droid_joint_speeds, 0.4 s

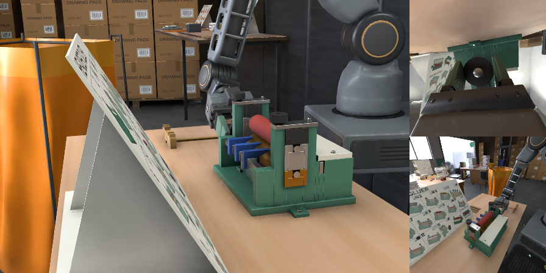R joints 5 36 128 67 66 17, 368 132 54, -16 86 -48, -98 -18 0, 54. Torso joints 462. Base. Camera 490 1069 297, -5 -97 -25, -100 6 -3

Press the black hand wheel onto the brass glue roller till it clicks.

[-0.04, -0.01, 0.02, 0.04, -0.01, -0.01, 0.54, 0.000, 0.000, 0.000, 0.000]
